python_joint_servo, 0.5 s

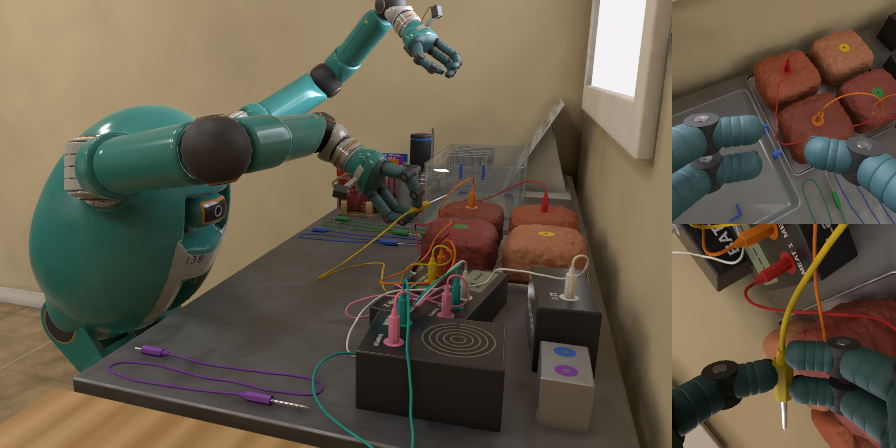R joints 122 51 -76 115 42 -100 -57, 619 -81 126, 84 -18 -52, -37 51 -78, 4, tips 0 -12 130, 12 9 131, -12 10 131. L joints 145 92 -75 89 -72 75 -83, 598 289 349, 66 -35 -67, -47 -88 0, 22, tips 0 20 130, 12 -19 131, -12 -20 131. Torso joints 354. Base. Camera 803 -980 346, -34 91 -26, 94 34 -1
right.servo_j([2.131, 0.894, -1.326, 2.001, 0.731, -1.738, -0.993])
right.gripper.move(0.004)
right.move_thumb(0.000, -0.012, 0.130)
right.move_index(0.012, 0.009, 0.131)
right.move_middle(-0.012, 0.010, 0.131)
left.servo_j([2.524, 1.604, -1.304, 1.551, -1.255, 1.310, -1.452])
left.gripper.move(0.022)
left.move_thumb(0.000, 0.020, 0.130)
left.move_index(0.012, -0.019, 0.131)
left.move_middle(-0.012, -0.020, 0.131)
torso.move(0.354)
base.move(0.000, 0.000, 0.000)

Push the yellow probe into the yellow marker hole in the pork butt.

right.servo_j([2.235, 0.826, -1.569, 1.936, 0.490, -1.678, -1.365])
right.gripper.move(0.000)
right.move_thumb(0.000, 0.008, 0.115)
right.move_index(0.012, -0.007, 0.120)
right.move_middle(-0.012, -0.008, 0.120)
left.move_thumb(0.000, 0.021, 0.129)
left.move_index(0.012, -0.020, 0.131)
left.move_middle(-0.012, -0.019, 0.130)
